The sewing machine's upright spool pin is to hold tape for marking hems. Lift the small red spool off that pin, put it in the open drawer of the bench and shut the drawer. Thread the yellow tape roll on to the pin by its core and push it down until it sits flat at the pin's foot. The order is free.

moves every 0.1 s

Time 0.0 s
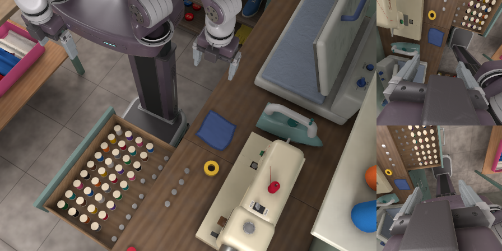C565 R407689399500600501412499547094e394596457 L519689381500600500412499547094e478595423

R499500501 L499499501
R499502501 L499502501
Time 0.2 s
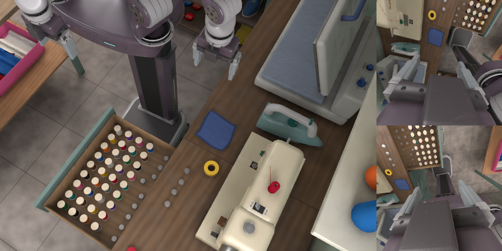C565 R407689399500600501412499547094e394596457 L519689381500600500412499547094e478595423

R499509501e500509500 L499509501e500509500
R499517501e500518500 L499517501e500518500
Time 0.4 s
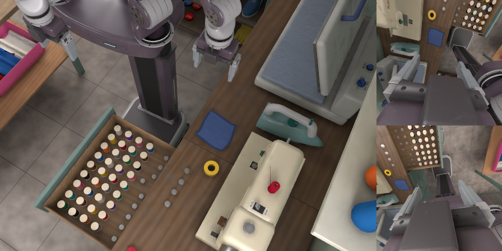C565 R407692400500600501412499547094e394597457 L519692381499600500412499547094e479596423

R499523500e500522499 L499522500e500522500
R499524500e500521498 L499523500e501521499
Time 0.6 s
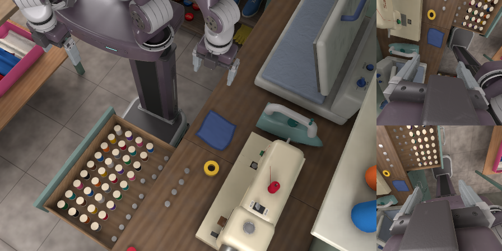C565 R407698399500600501412499547094e394602457 L519697381499600500412499547094e479601423

R499522501e500521499 L499522501e501520499
R499519501e500520501 L499519501e500520500
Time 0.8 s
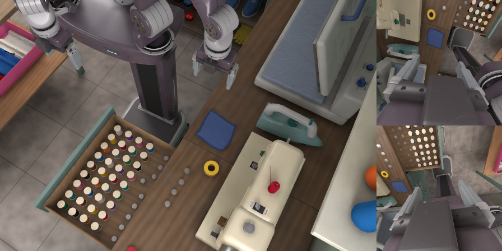C565 R407702399500600501412499547094e394606456 L519702381499600500412499547094e479605423

R499514501e499520503 L499514501e498520502
R499507501e499513503 L499506501e497513503
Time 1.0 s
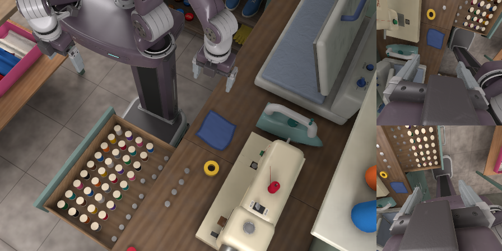C565 R407705399500600501412499547094e394611457 L519705381499600500412499547094e479610423

R499501501
hold
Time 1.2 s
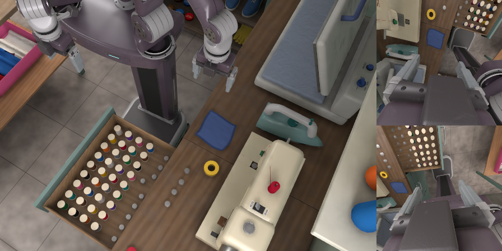C565 R407705399500600500412499547094e394612457 L519705381500600500412499547094e478611424

hold
hold
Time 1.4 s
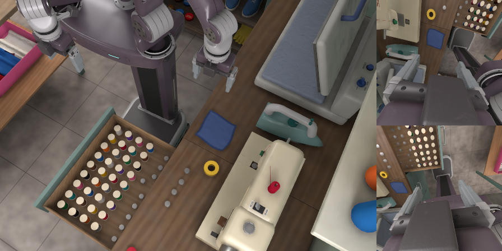C565 R407705399500600501412499547094e394612457 L519705381499600500412499547094e478611423

L503501493497497498500
L507503485494494495494
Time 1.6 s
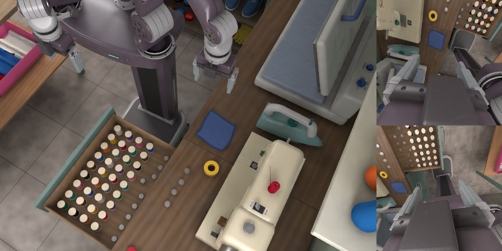C565 R407705399500600501412499547094e394612457 L521706379502600497410503544094e479611423

L511504478491491493500
L514504474489489492496
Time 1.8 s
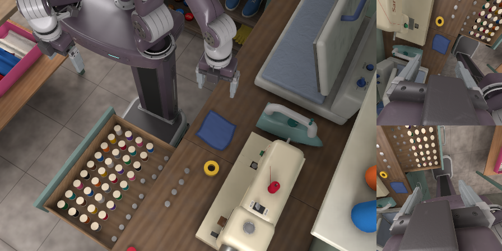C565 R407705399500600501412499547094e394612457 L523707374507599491408510537083e479611422

L515503471488487492500
L515503470488487493496
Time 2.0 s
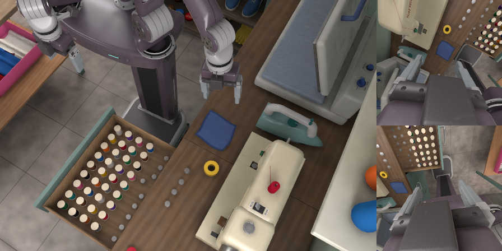C565 R407705399500600501412499547094e394612457 L527708367514598484405518526079e481611420

L515504470487487495500
L516504470487487496496
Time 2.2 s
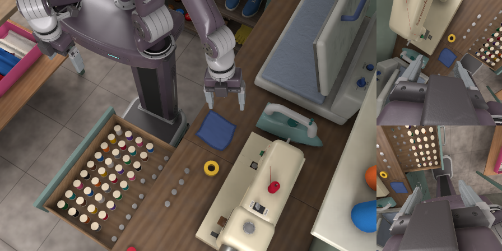C565 R407705399500600501412499547094e394612457 L530709361519595477404523515075e483612418

L516504469486487496500
L515503469486486497495
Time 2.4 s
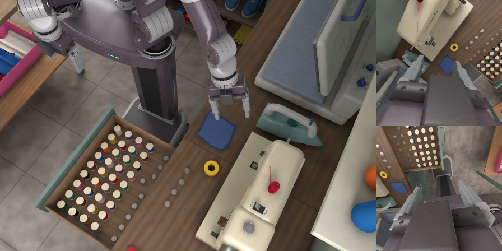C565 R407705399500600501412499547094e394612457 L534710354524592470404526503070e485613414

L515503470486486498500
L515503470486487499496
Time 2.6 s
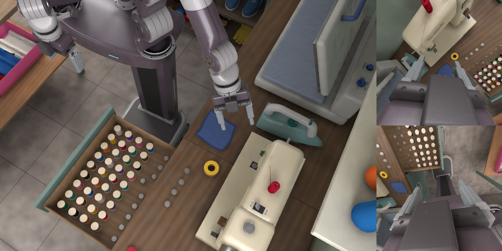C565 R407705399500600501412499547094e394612457 L538711347528589464404527490066e487614411

L515503470485488499500
L515503470485488500496
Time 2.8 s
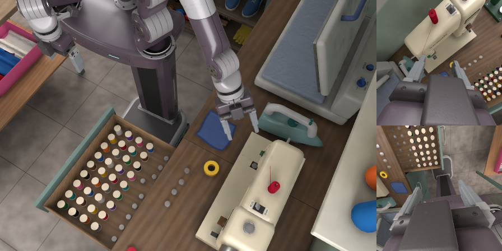C565 R407705399500600501412499547094e394612457 L541712341532585457406525479062e490616407

L514503470486488501500
Re500499500 L513502471486489501496e509513485
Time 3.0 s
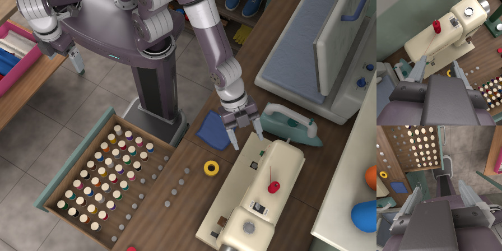C565 R407705399500600501412499547094e394612457 L544713334535581452408521468058e493618403

Re499499499 L511501474487490501500e503521493
Re501500499 L510500477488491501500e500525497
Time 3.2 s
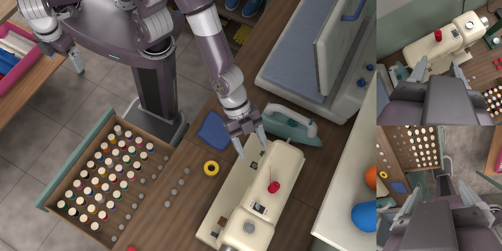C565 R407705399500600501412499547094e394612457 L547714328538576448410517459058e494622401

Re500500500 L509500478488492502496e500527498
L511501475486491502500
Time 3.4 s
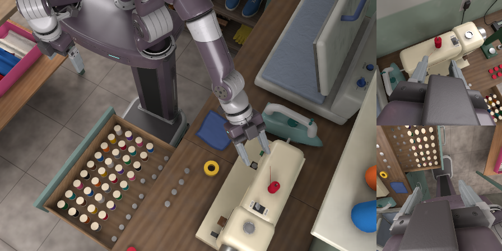C565 R407705399500600501412499547094e394612457 L550715323540572444413511452054e494628400

L512501474486491503497
L509501478488492503500
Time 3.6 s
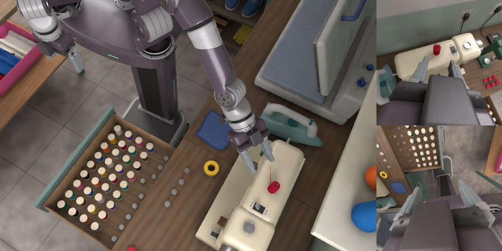C565 R407705399500600501412499547094e394612457 L553716318543568440416504445051e494635399

L506500485491494502500
L503498493
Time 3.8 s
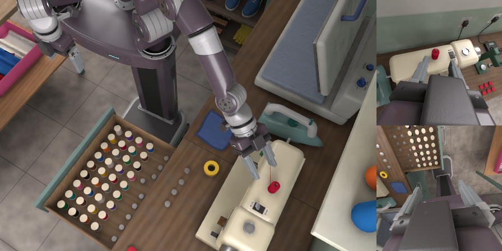C565 R407705399500600501412499547094e394612457 L554716315544565438418500442051e495639398

L500497498
L499498500499500500500
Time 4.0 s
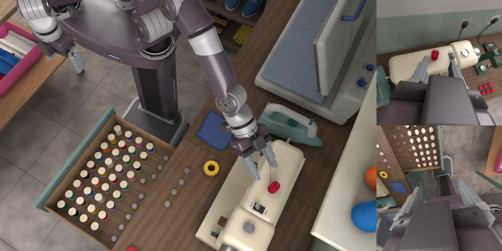C565 R407705399500600501412499547094e394612457 L554716315544565438418500442051e495640398

hold
hold
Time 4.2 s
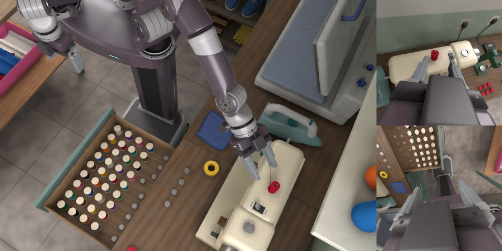C565 R407705399500600501412499547094e394612457 L554716315544565438418500442051e495640398

hold
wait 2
L498498502
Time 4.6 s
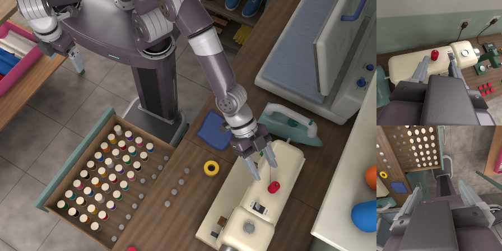C565 R407705399500600501412499547094e394612457 L554716314544564438418500442051e495640398

hold
L499498502
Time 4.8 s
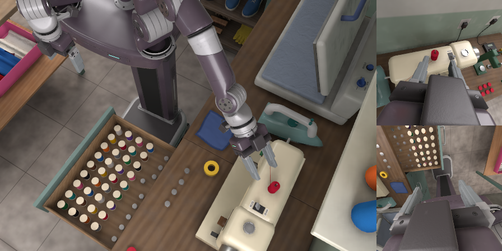C565 R407705399500600501412499547094e394612457 L554716315544564438418500442051e494640399

hold
hold
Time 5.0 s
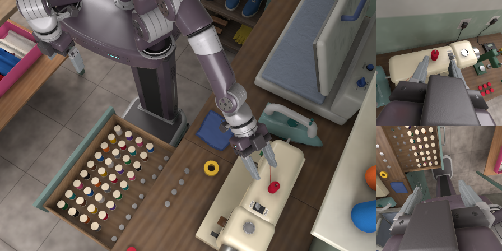C565 R407705399500600501412499547094e394612457 L554716315544564438418500442051e494640399

L504503497
L509508493
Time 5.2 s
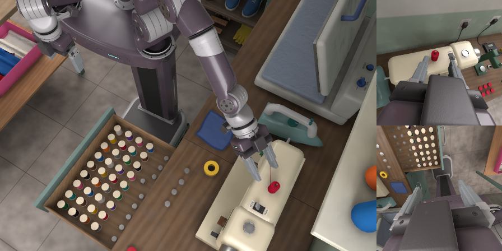C565 R407705399500600501412499547094e394612457 L555717314544565438418500442051e495641398

L516513488500499499500
L519516485500498499497
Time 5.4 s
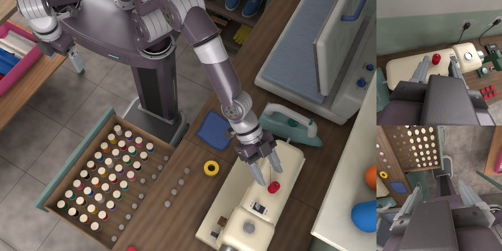C565 R407705399500600501412499547094e394612457 L559720311545565438419500441051e498644395

L517514486
L513511489499499500491
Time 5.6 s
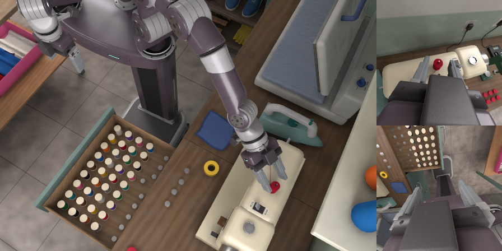C565 R407705399500600501412499547094e394612457 L563724307545565439420500441039e501647390

L508507492
L504505494
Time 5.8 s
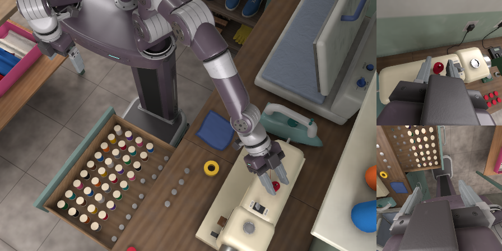C565 R407705399500600501412499547094e394612457 L565725306546564439420500440039e503650388

L502503497
hold
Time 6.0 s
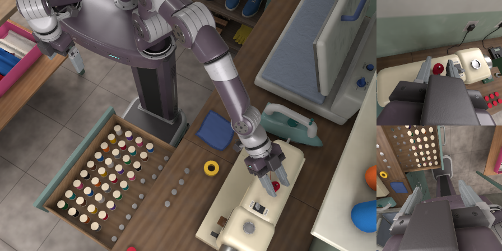C565 R407705399500600501412499547094e394612457 L565726305546564439420500440039e504651387

hold
L499498501500500500480
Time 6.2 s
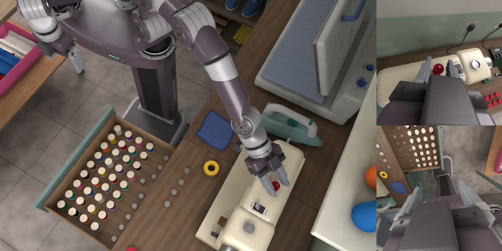C565 R407705399500600501412499547094e394612457 L565726305546564439420500440039e504651387

hold
hold
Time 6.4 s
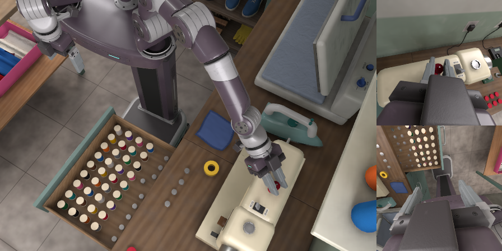C565 R407705399500600501412499547094e394612457 L565726305546564439420500440023e504651387

hold
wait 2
L499491501500500500490
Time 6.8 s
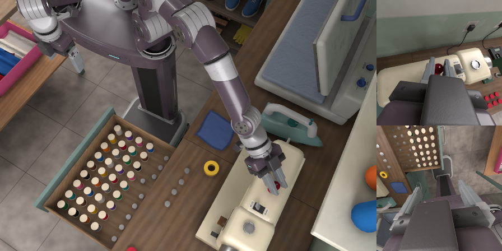C565 R407705399500600501412499547094e394612457 L565726305546564439420500440023e504651387

L499482501
L499476502
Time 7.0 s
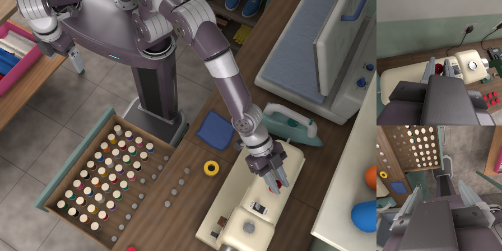C565 R407705399500600501412499547094e394612457 L565721305546564439420500440023e504647387

L499472502
L499467501
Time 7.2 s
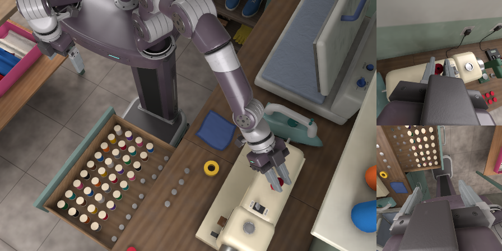C565 R407705399500600501412499547094e394612457 L565715305546564439420500440023e504641387

L499464501
L489467504500502500500
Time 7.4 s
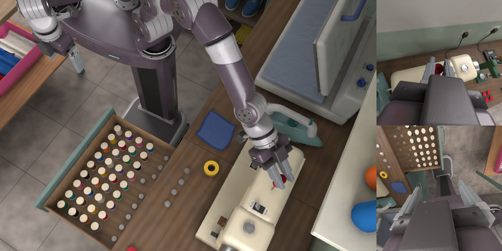C565 R407705399500600501412499547094e394612457 L565708305545565438420500441023e504634387

L476471507500503500500
L467481509500504499500
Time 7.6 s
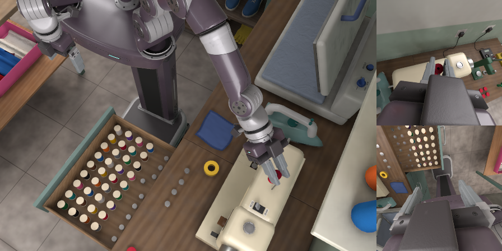C565 R407705399499600501412499547094e394612457 L559703306544564437418500443023e500628390

Re500500499 L463496510500505499500e480498516
L461507509500505500500
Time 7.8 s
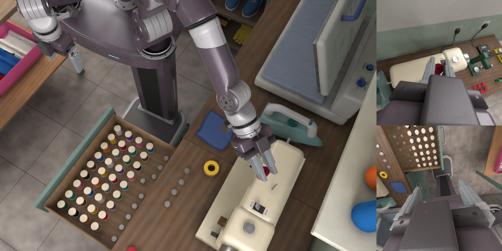C565 R407705399500600501412499547094e394612457 L550703309542564436416501446023e496627394

L458515510500506501500
L456521511500507501500
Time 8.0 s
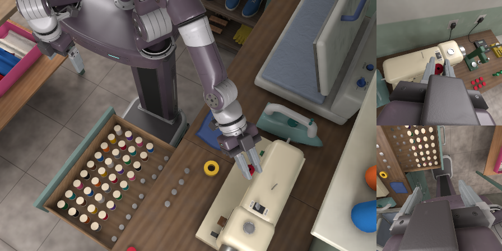C565 R407705399500600501412499547094e394612457 L541707311539564434414500450023e491630398

L456527511500506501500
L457530511500505500500
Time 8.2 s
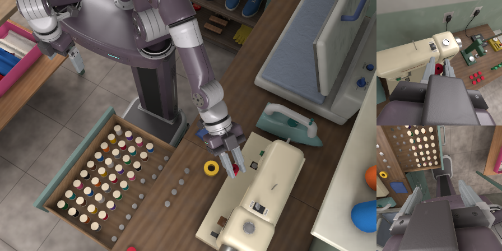C565 R407705399499600501412499547094e394612457 L532714313536564432412500453023e487635402

L459533510501504500500e488512505
Re499500500 L460535509501504501500e492506496
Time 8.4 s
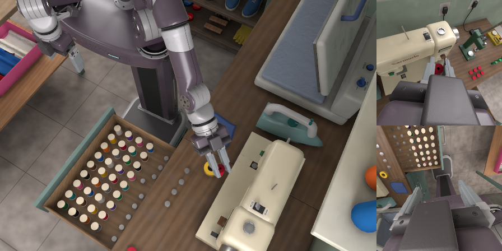C565 R407705399500600501412499547094e394612457 L523721315534565432410501455023e484638404

Re500500501 L461535509500505501500e495503489
Re500500501 L460536509500506501500e496504483
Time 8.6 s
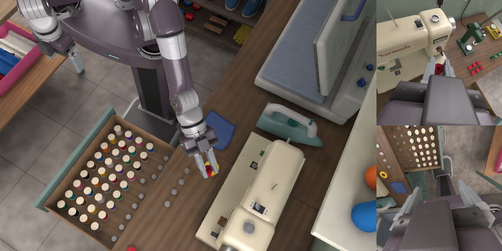C565 R407705399500600501412499547094e394612457 L515729318531565431409500459023e483638401

Re501500500 L460536509500506501500e496506478
L461536509500506500500e494511477
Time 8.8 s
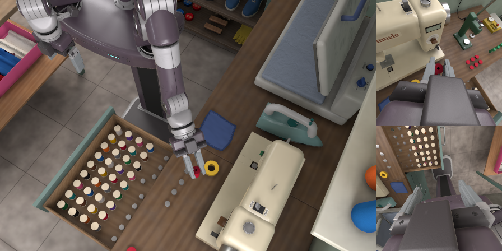C565 R407705399500600501412499547094e394612457 L506737319528565430407500463023e482639396

L461536509500506500500e491516480
L461536510501507501500
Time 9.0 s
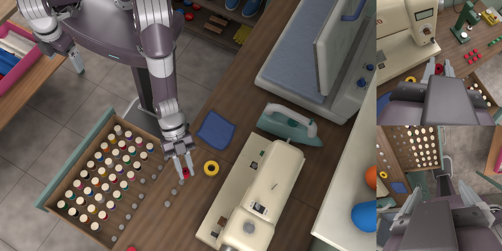C565 R407705399500600501412499547094e394612457 L498746321525565429406500467023e480643392

L461536510500507501500
L461536510500508500500
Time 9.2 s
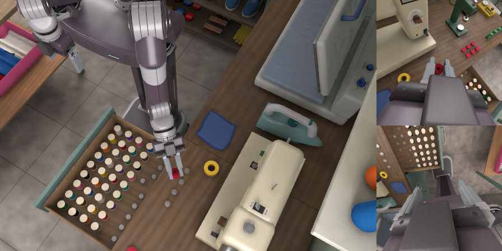C565 R407705399500600501412499547094e394612457 L490754323521566428404500472023e477648388

L461536510500508500500
L461536510500508501500
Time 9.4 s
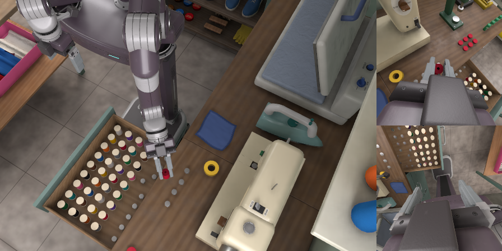C565 R407705399500600501412499547094e394612457 L481762325517566427403500478023e473654385

L461536510500508501500
L461536510501509500500
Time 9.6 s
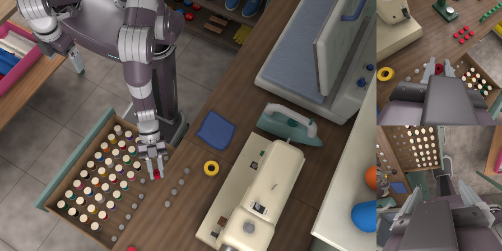C565 R407705399500600501412499547094e394612457 L473770328512566426401500484023e468661382

L461536511501509500500
L461536511500509501500
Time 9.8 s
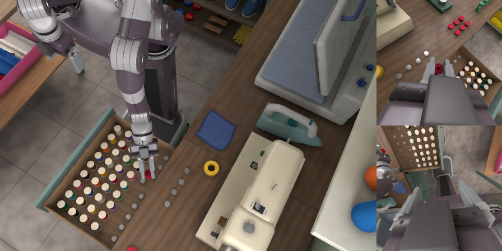C565 R407705399500600501412499547094e394612457 L465778330508566426401500490023e463669380

L461536510500509501500
L462537510501509500500
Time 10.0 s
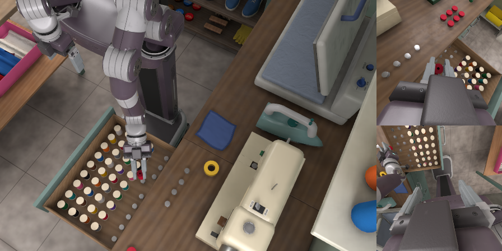C565 R407705399500600501412499547094e394612457 L454788332502566425400500498023e454681379

L466540510501508500500
L470543509501507500500
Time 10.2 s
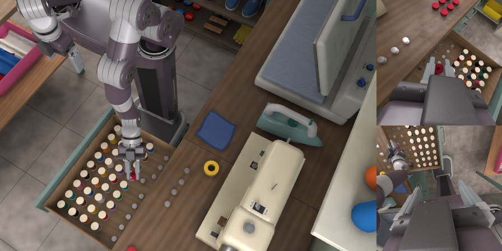C565 R407705399500600501412499547094e394612457 L449795334499567426400501502023e452685379

L478547506500506501500
L486548504500504501500
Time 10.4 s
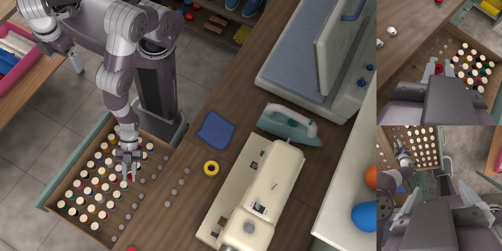C565 R407705399500600501412499547094e394612457 L445809335495566425400500506023e447701380

L494545503
L499539501501501500500
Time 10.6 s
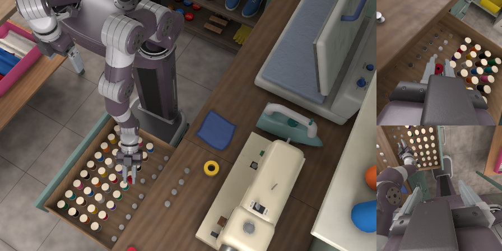C565 R407705399500600501412499547094e394612457 L444816335495567426400500507023e447706380

L500528501
L500517501
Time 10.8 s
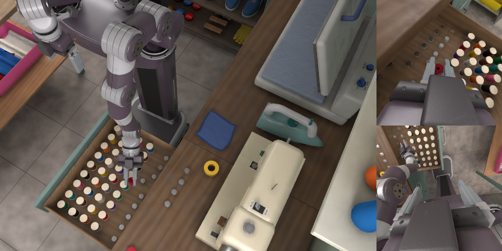C565 R407705399500600501412499547094e394612457 L444821335495567426400500507023e448713381

L500508500
L501503500
